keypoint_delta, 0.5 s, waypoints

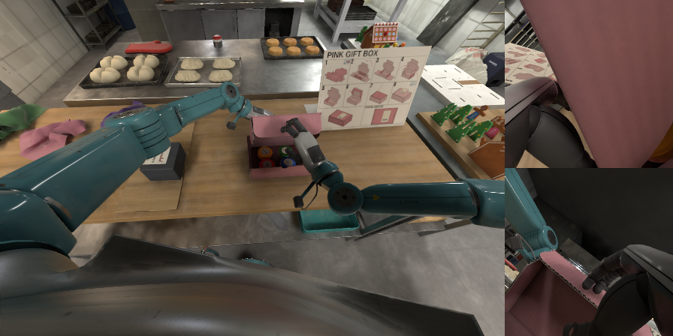R 103 372 345, -32 56 77, -22 -83 51, 52, tips 15 15 124, 21 78 125, 4 85 124. L 58 487 480, 21 98 -2, -97 21 -12, 96, tips 16 11 123, 21 -106 124, 4 -106 125. Base. Camera 542, 0 83 55, 100 0 0

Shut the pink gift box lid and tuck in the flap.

R466459515542494515566505513t500502501i500497501m501493501 L500501500500499499499499500t502499499i500500500m500500500 B500500500
